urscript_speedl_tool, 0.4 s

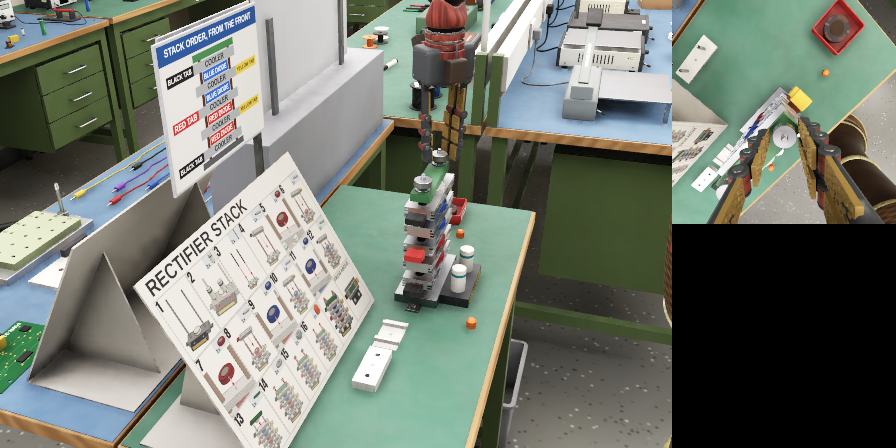R 167 461 1120, 0 100 0, 91 0 42, 35. Camera 703, -1 48 88, 100 2 0

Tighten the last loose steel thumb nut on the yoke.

speedl(in_tool([0.002, 0.000, 0.000, 0.00, -0.01, -0.51]), a=5)
rq_move(254)
